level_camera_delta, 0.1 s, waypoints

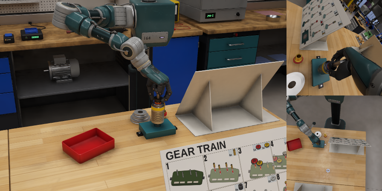R 67 568 1242, 0 100 -1, 96 0 -28, 29, tips 16 24 124, 23 69 125, 6 68 125, -10 42 56, -22 41 51. Base. Camera 1583, 1 41 91, 100 -1 0

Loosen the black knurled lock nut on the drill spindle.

R500500500500419501485t499516496i499493498m500494498r500500500l500500500 B500500500
